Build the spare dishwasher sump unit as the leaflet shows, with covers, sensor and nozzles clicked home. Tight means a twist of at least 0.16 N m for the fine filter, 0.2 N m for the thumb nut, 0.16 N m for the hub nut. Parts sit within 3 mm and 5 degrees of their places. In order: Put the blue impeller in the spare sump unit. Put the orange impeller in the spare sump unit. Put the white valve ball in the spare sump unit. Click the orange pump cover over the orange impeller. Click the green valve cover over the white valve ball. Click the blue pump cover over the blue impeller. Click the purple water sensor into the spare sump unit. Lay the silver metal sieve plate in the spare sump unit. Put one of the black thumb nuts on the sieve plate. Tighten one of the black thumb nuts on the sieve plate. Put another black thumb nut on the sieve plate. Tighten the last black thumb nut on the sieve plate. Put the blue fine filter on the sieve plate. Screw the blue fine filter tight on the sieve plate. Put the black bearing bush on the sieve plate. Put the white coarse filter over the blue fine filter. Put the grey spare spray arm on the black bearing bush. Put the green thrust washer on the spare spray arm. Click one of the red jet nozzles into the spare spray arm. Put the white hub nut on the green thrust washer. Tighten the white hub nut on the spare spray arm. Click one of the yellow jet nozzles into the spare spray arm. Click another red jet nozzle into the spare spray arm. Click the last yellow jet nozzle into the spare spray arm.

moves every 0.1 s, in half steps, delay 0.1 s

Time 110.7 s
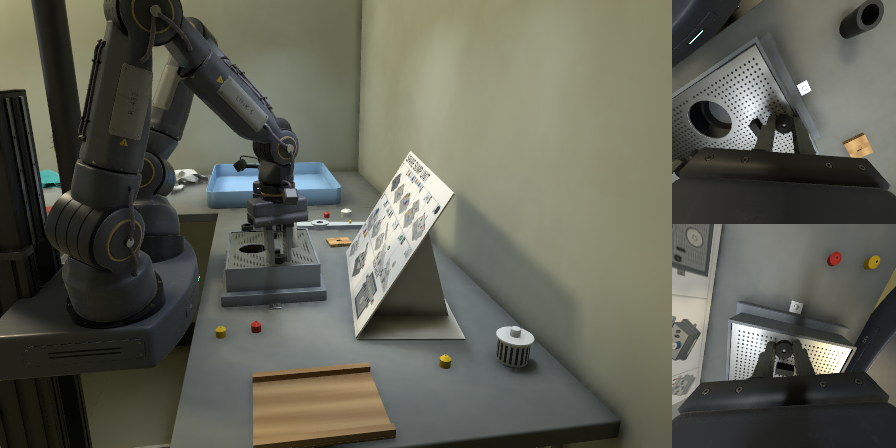C517 R472589480500600500411500455025e429476444 L465590527500600500541501591023e414482561

R500500500500530500500
R500500500500526500500
R500500500500518500500
hold
hold
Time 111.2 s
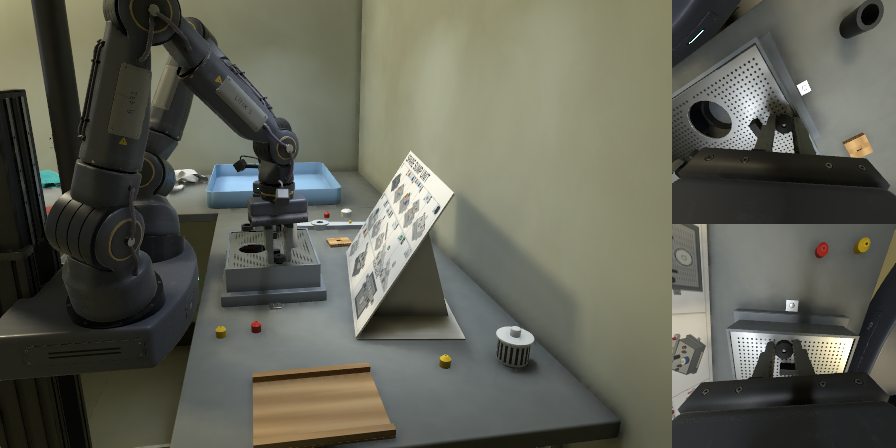C517 R472589480500600500405500470025e428476445 L465590527500600500541501591023e415482561

R500500500501504498510 L499498502501500498510
R500500500501504498508
hold
hold
hold
R498498499500502500500
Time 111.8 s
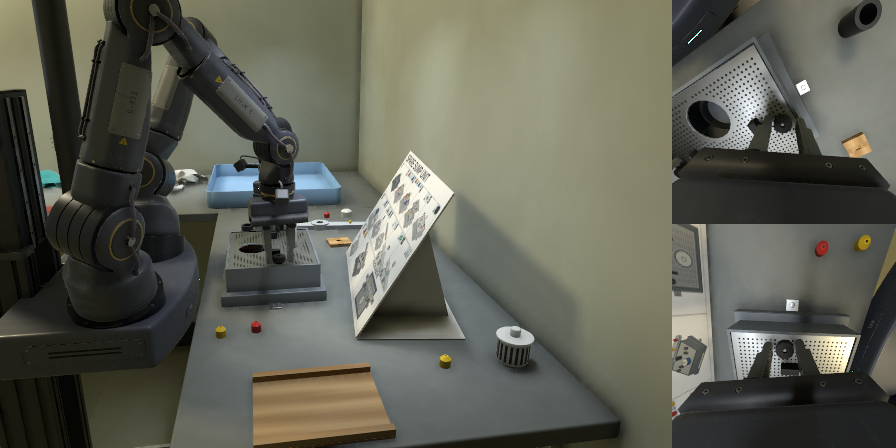C517 R473590480501600500404501471033e428476445 L465590528500600500541500591033e414482561

hold
hold
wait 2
R498496499 L498494499500498500500
R499480497500490500500 L502468501502494501500
R502464494500476500500 L511444505501484503500
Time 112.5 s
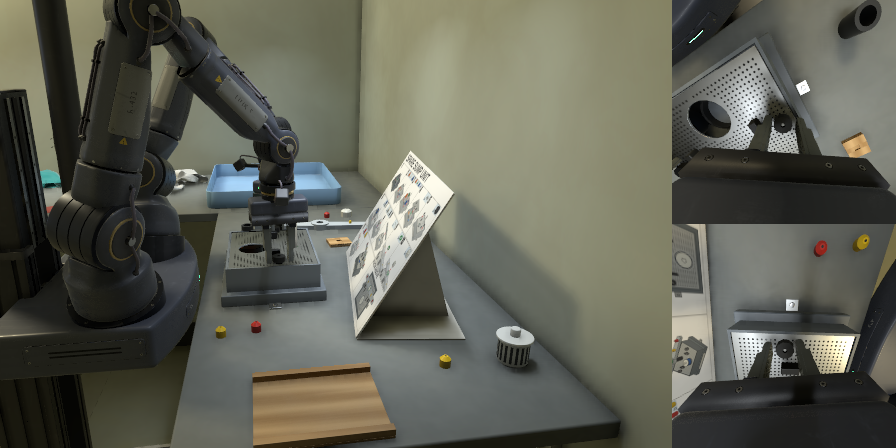C517 R473587480500600500406500467033e427476444 L466585528500600500538500593033e413481561

R508456488500452500500 L536442518501456506500
R514460485500432500500 L561460535502426511540
R518464483500424500500 L576482542500410514540
R515466484500426500500 L577494543499406513540
R510476488500444500500 L574500541497408512540e562524492
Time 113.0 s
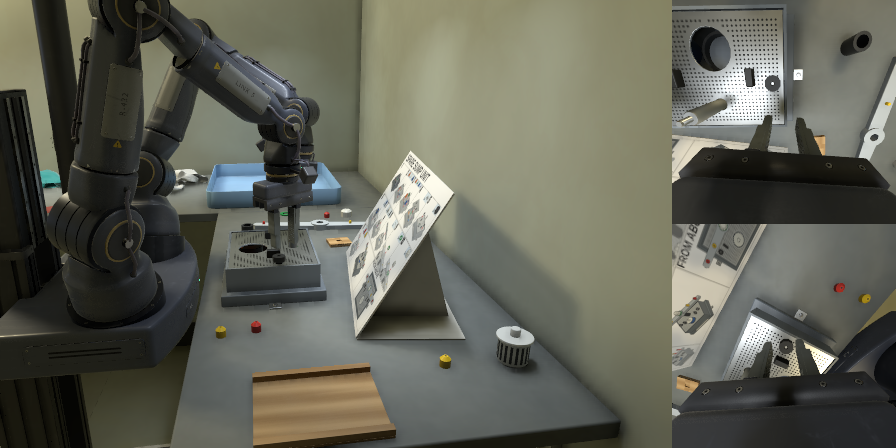C517 R477578476500600500437501423033e427475433 L481578536491600497476501597041e420484561

R505486492500462500500 L572502539495408511538
L578504538492406512500
R498498499500494500500 L578502538491406511500
L579502537490408508500
L580502538490408505500
